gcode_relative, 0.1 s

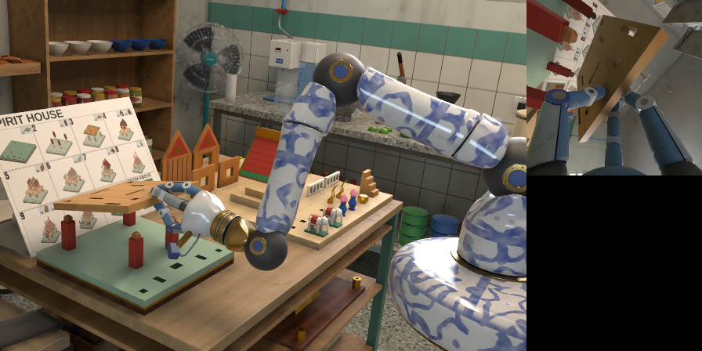R 640 242 174, 99 -2 15, -15 1 99, 5, tips 0 -22 142, 5 1 146, -5 1 146. Base. Camera -60 1024 555, 49 -82 -30, -84 -54 8

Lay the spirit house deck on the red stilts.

G91 G1 X0.8 Y-0.1 Z-2.2 A-0.3 B-0.3 C0.0 S32.5
